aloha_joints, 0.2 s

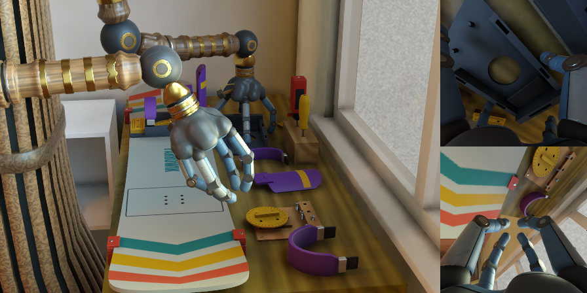R joints -15 -41 12 133 -2 -66 25, 375 -306 190, 47 -10 -88, 84 -26 48, 31, tips 0 -25 179, 25 0 179, 0 25 179, -25 0 179. L joints 14 1 14 85 0 -86 -31, 491 456 27, 0 0 -100, -100 6 0, 151, tips 0 85 179, 146 0 157, 0 -85 179, -144 0 160. Torso joints 576. Base. Camera 264 -1424 743, 7 92 -38, 100 -8 -1
[0.250, 0.026, 0.240, 1.484, -0.006, -1.506, -0.546, 0.77, 0.000, 0.085, 0.179, 0.146, 0.000, 0.157, 0.000, -0.085, 0.179, -0.144, 0.000, 0.160, -0.257, -0.715, 0.208, 2.324, -0.032, -1.144, 0.429, 0.16, 0.000, -0.025, 0.179, 0.025, 0.000, 0.179, 0.000, 0.025, 0.179, -0.025, 0.000, 0.179, 0.576, 0.000, 0.000, 0.000]

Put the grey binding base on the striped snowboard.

[0.250, 0.026, 0.240, 1.485, -0.006, -1.506, -0.546, 0.75, 0.000, 0.083, 0.179, 0.146, 0.000, 0.157, 0.000, -0.083, 0.179, -0.148, 0.000, 0.157, -0.257, -0.715, 0.208, 2.324, -0.032, -1.143, 0.429, 0.16, 0.000, -0.026, 0.179, 0.026, 0.000, 0.179, 0.000, 0.025, 0.179, -0.026, 0.000, 0.179, 0.576, 0.000, 0.000, 0.000]
